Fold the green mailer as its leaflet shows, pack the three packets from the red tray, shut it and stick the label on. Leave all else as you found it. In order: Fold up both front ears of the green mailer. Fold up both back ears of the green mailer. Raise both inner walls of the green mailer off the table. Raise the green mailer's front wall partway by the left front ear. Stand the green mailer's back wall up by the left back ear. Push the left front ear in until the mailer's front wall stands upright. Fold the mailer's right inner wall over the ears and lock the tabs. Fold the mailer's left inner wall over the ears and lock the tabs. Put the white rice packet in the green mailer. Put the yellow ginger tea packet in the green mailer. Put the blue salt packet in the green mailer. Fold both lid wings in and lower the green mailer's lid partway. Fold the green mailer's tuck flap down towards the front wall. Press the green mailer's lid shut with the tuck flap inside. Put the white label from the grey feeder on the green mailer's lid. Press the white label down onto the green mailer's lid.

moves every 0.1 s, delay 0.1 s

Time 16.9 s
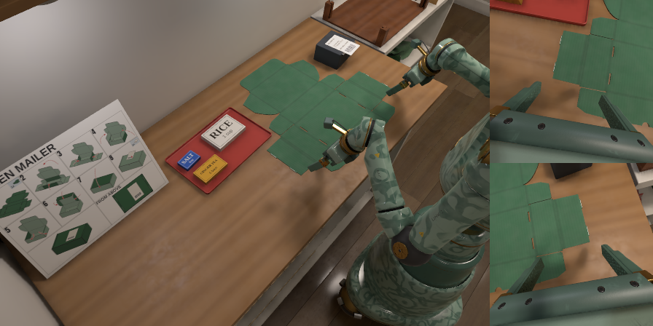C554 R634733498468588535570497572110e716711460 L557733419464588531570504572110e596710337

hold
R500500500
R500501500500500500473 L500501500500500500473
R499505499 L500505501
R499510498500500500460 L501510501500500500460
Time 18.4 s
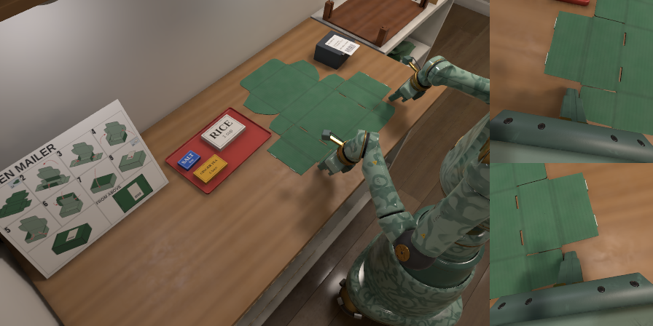C554 R633748496469588535569496572000e718711459 L559748420464588530570504572000e597710335

R500505499 L501505500
R500503500 L500504500
hold
hold
R499503498 L502502502
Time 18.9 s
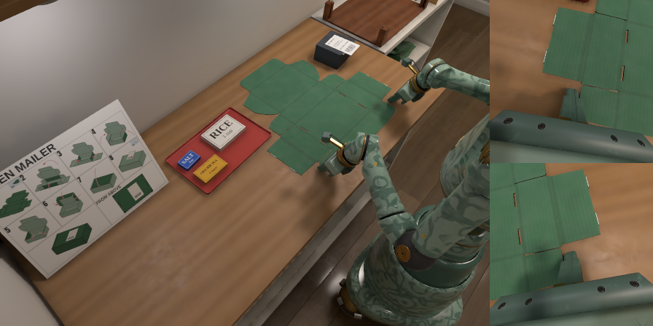C554 R632749496468588535569496572000e719711459 L559750420464588531569504572000e597710335

R497502497 L503501503
R495501495 L505501505
R495500495 L505500505
R496497496 L504497504
R497492497 L502492503
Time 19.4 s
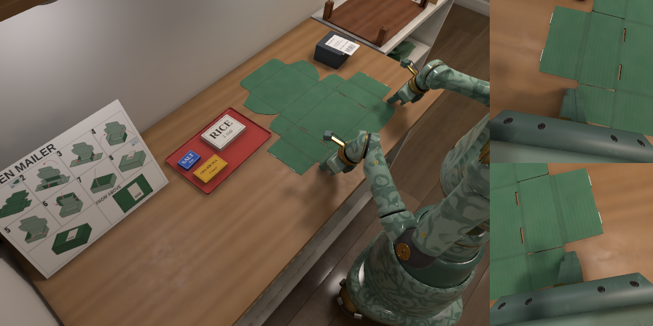C554 R631749495469588535569496572000e717712458 L560750422464588530570504572000e598711336

R497485497 L502485503
R496480495 L505479504
R493477492 L507477507
R490477490 L509477510
R488480488e484502496 L511480512e505504518
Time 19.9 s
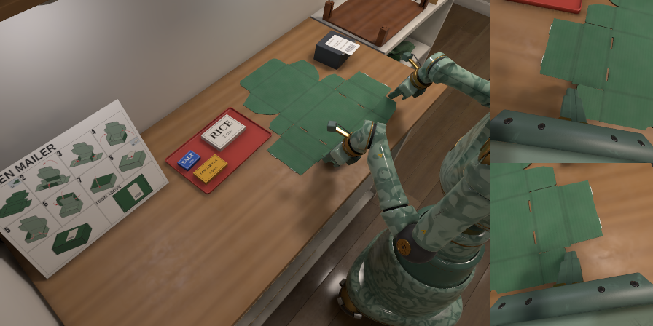C554 R629740493469588535569495572000e714712456 L562740424464588530569504572000e600712340

R490485490499500501500e488501497 L510485510501500499500e503503514
R505499505498499502500 L495498496502500498500
R519513521497499504500 L481514480503500497500
R518527519496500505500 L483528482504500496500
R508534507495500505500 L493534492505500495500
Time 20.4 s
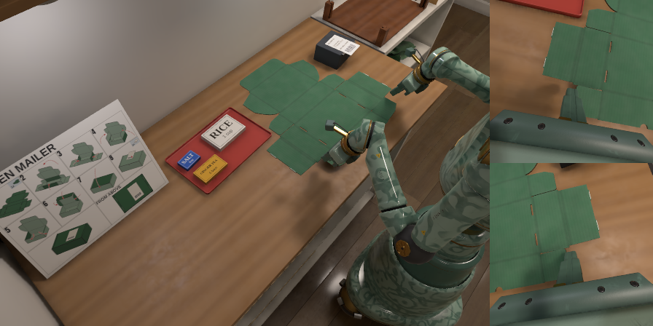C554 R632740495466588532569500572000e715712458 L560740421466588532569500572000e599712339

R499524498495500505500 L501524501505500495500
R493507494495500505500 L506507506505500496500
R492493492496500504500 L508493508505500496500
R493485491497500503500 L508485508504500497500
R491481489498500502500 L510481510502500498500
